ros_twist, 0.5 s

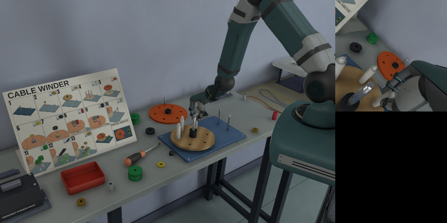R 513 -167 89, 2 -1 -100, 93 -38 2, 7, tips 15 34 124, 24 56 125, 6 57 125. Base. Camera 41 937 787, 42 -76 -49, -86 -50 3

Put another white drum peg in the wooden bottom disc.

twist: {linear: {x: 0.002, y: -0.003, z: -0.016}, angular: {x: 0.00, y: 0.00, z: 0.00}}
gripper: {position: 0.000}
thumb: {thumb_x: 0.000, thumb_y: 0.000, thumb_z: 0.000}
index: {index_x: 0.000, index_y: 0.000, index_z: 0.000}
middle: {middle_x: 0.000, middle_y: 0.000, middle_z: 0.000}
cmd_vel: {linear: {x: 0.000, y: 0.000}, angular: {z: 0.000}}
